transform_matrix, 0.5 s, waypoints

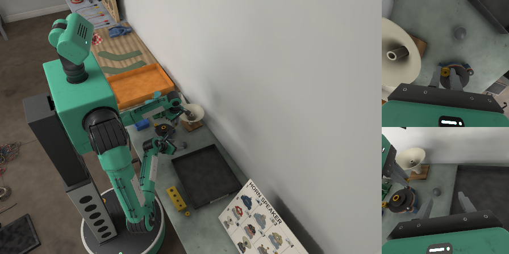R 421 -61 944, 75 20 -64, 26 -97 0, 66. L 493 112 914, 0 1 -100, -93 -37 0, 23. Base. Camera 32 -954 2183, 31 59 -75, 88 -47 0
right matrix: 0.613 0.262 0.745 0.421 0.168 -0.965 0.201 -0.061 0.772 0.002 -0.636 0.944; gripper: 0.066
left matrix: 0.371 -0.929 -0.004 0.493 -0.929 -0.371 0.006 0.112 -0.007 0.001 -1.000 0.914; gripper: 0.023
base: 0.000 0.000 0.000

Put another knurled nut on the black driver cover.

right matrix: 0.613 0.262 0.745 0.421 0.170 -0.965 0.200 -0.061 0.771 0.004 -0.636 0.944
left matrix: 0.634 -0.773 -0.007 0.490 -0.773 -0.634 0.007 0.153 -0.010 0.001 -1.000 0.909; gripper: 0.000
